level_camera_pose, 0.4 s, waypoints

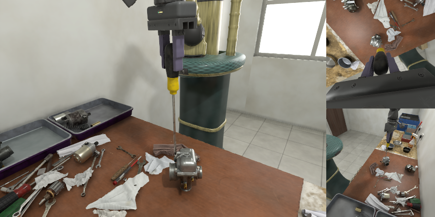R 17 89 444, 2 100 -1, -58 2 81, 33. Camera 437, -1 41 91, 100 3 0
R504522361502600499442502581033

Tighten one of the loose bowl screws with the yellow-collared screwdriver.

R505522361503600500498500600024
